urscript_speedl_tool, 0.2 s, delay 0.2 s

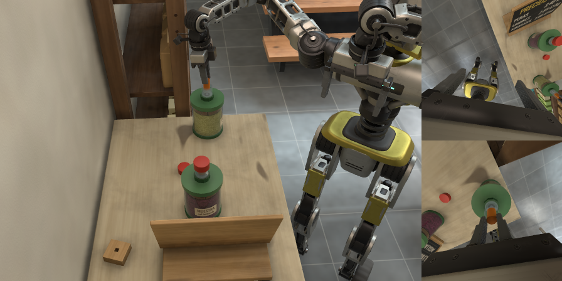R -22 814 1144, 12 99 -3, 24 0 97, 22. L 312 579 722, 0 100 0, -83 0 56, 110. Base. Camera 1053, 0 70 72, 100 1 0

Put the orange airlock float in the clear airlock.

speedl(in_tool([0.003, 0.000, 0.018, 0.00, 0.00, 0.00]), a=5) # right
rq_move(212) # right
speedl(in_tool([0.000, 0.000, 0.000, 0.00, 0.00, 0.00]), a=5) # left
rq_move(0) # left
set_base([0.000, 0.000, 0.00])
